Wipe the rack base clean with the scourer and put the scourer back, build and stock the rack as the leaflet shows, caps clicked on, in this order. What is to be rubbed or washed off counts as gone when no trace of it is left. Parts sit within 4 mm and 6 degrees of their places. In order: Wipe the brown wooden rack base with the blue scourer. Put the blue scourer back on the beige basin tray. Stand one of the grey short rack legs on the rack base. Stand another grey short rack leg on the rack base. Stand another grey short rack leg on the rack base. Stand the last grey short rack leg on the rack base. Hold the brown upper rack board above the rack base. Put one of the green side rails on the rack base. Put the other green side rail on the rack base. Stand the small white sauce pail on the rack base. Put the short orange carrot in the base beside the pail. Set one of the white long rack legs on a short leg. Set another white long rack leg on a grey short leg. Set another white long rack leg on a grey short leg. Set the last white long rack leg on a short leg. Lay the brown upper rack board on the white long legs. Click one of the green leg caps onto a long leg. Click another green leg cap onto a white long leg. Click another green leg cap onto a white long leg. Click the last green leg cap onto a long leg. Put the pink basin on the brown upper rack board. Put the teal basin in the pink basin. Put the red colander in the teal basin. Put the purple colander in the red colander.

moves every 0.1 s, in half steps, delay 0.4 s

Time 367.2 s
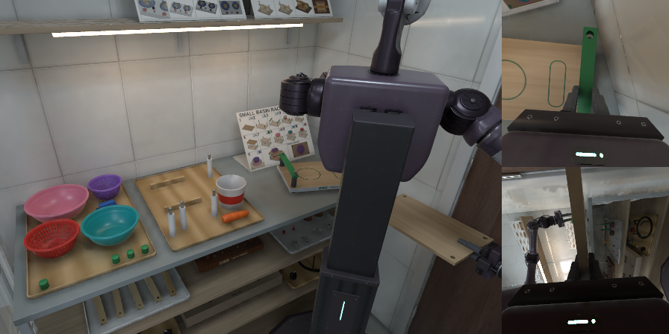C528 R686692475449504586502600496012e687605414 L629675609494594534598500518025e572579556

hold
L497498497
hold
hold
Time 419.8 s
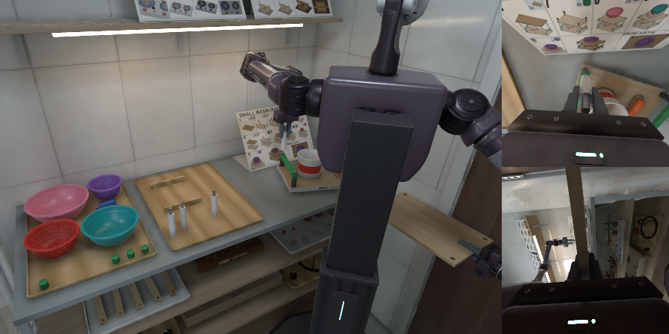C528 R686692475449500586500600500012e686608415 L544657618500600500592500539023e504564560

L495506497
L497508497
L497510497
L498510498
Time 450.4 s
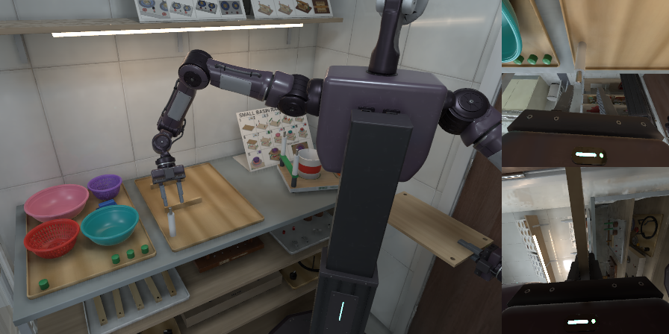C528 R686692475449500586500600500012e686608415 L434669489524582448592499540044e462555501

hold
hold
L502500500
L504500501
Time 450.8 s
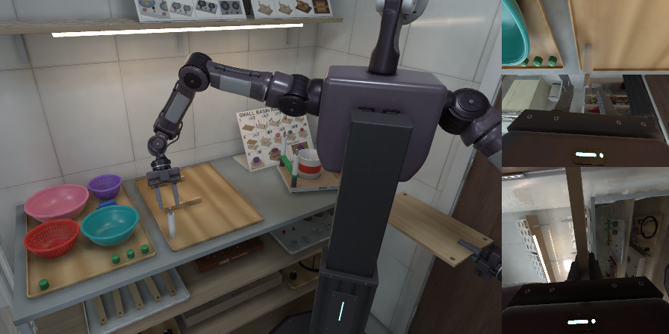C528 R686692475449500586500600500012e686608415 L433670488523582447592499540044e462556502

hold
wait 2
L503522495
L504546491500500502500
L503554493
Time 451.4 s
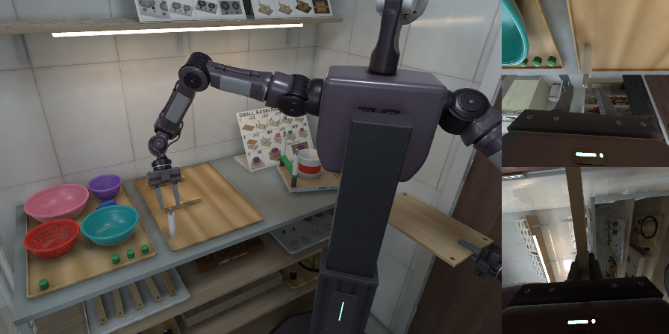C528 R686692475449500586500600500012e686608415 L434670489523582447592499540044e462556502

L500550498
L500542500
L500530500500500500460
L500516500500500500460
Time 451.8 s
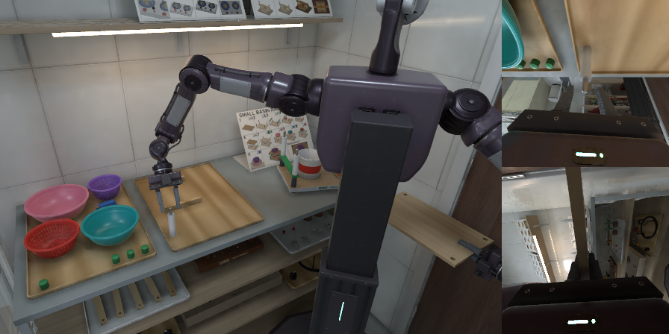C528 R686692475449500586500600500012e686608415 L434676488523582447592500540044e461561504

L500506498500500502460
hold
L502498498
L502498498500500500470
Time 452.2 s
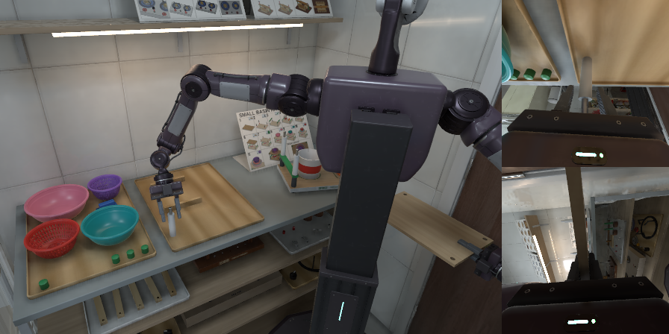C528 R686692475449500586500600500012e686608415 L434685488523582447592500540044e461566508

hold
hold
hold
hold
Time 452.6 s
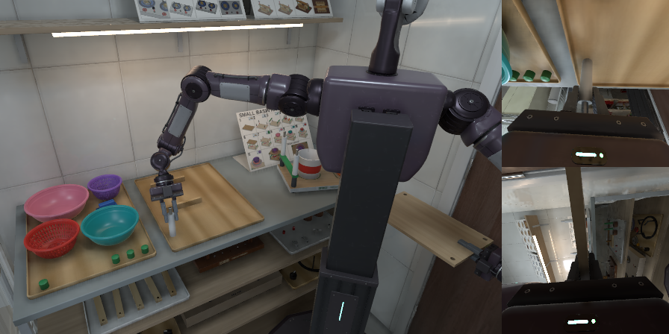C528 R686692475449500586500600500012e686608415 L434685488522582447592500540023e461566507

L502470502
L507442505e497458468
L529436518500492500500
L555448535500484498500
L572456550500478498500
L582460558500474498500
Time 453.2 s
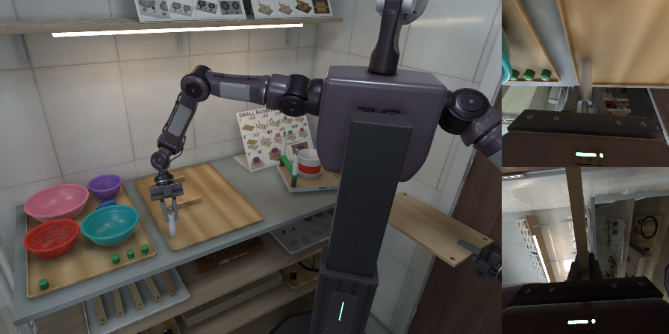C528 R686692475449500586500600500012e686608415 L434681488522582447592501540023e461561504

L585460559498474500500
L585460559498474500500
L585462559500474498500e504482489
L585462559502474498500e507474494
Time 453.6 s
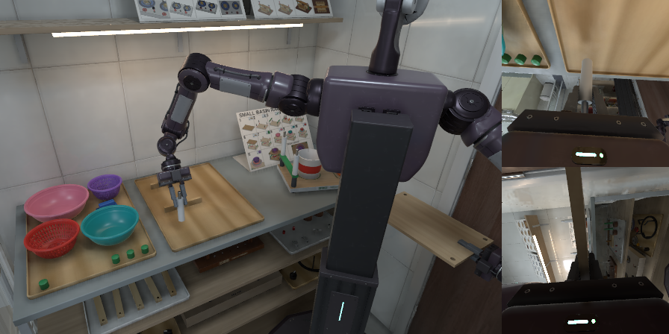C528 R686692475449500586500600500012e686608415 L447670497529582451586500551023e461554498

L585462559500474498500e504482491
L585462559500474498500e504486489
L583462560500474500500e504486489
L582462558500474500500
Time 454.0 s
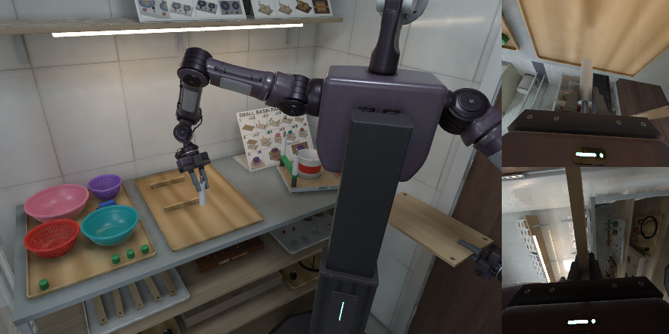C528 R686692475449500586500600500012e686608415 L465662510538582457574501567023e462549494

L583462560502474500500
L583462560500476498500
L581462560500476498500
L581462560500474498500
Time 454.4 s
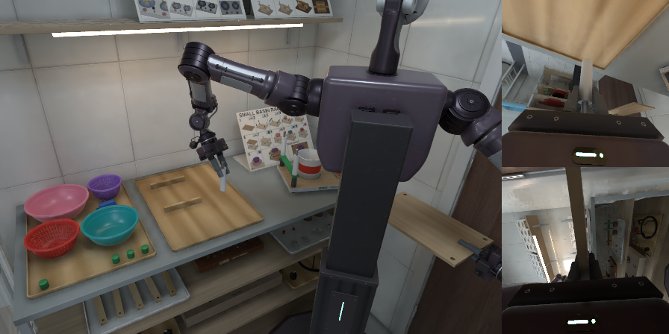C528 R686692475449500586500600500012e686608415 L484653524545582465560501580023e463547492

L581462560500474500500
L583462560500474500500
L581460560500474500500
L581460560502474498500
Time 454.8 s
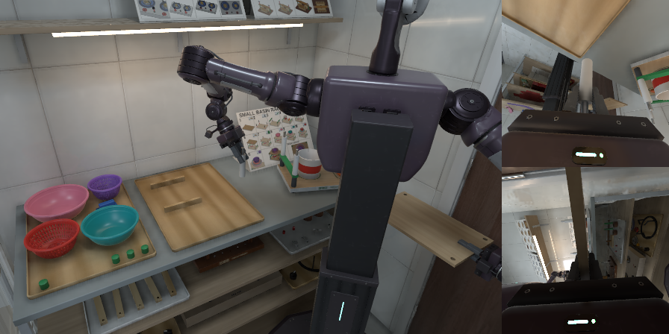C528 R686692475449500586500600500012e686608415 L502645538551582474544501590023e462550490

L581462560502474498500
L581462560500474500500
L581464560500474500500
L581466560500474500500
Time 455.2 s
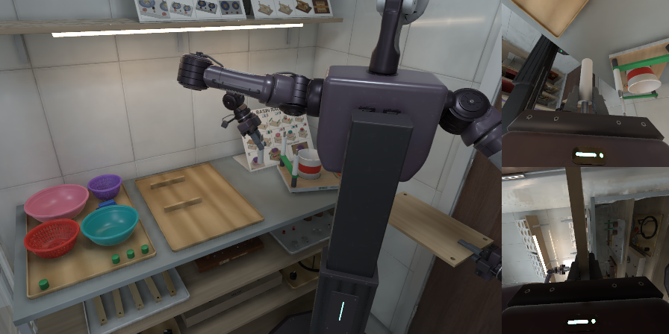C528 R686692475449500586500600500012e686608415 L520636552555582485525501597023e461556494

L578472559500474500500
L574478555502476498500
L562488548502480498500
L554496539500482500500
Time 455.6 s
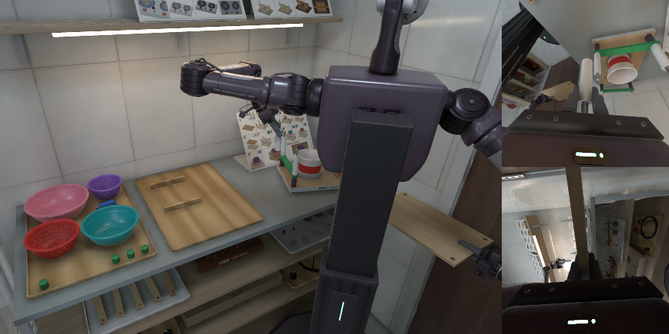C528 R686692475449500586500600500012e686608415 L538629565557582496506501600023e461563505

L561506544500480500500
L573514554502476500500
L579522560502474500500e548532579
L579526562500474500500e556532578
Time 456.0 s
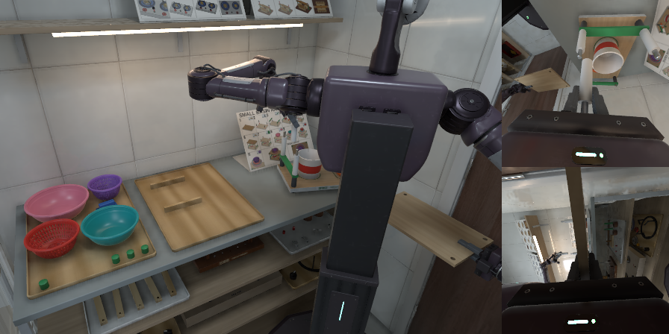C528 R686692475449500586500600500012e686608415 L554625578557582505489501599023e465571519

L579528562500474500500
L578530559502474500500
L578530559502474500500
L578530559500474500500
